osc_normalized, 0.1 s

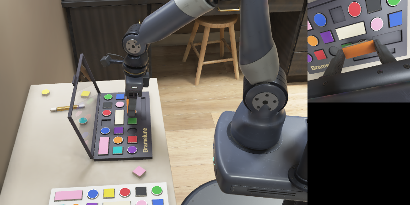R 437 -22 54, 12 3 -99, 21 -98 0, 66. Base. Camera 252 829 781, 10 -76 -64, -99 -13 -1

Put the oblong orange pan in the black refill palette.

[0.012, -0.105, -0.020, 0.005, 0.001, -0.017, -0.10, 0.000, 0.000, 0.000]
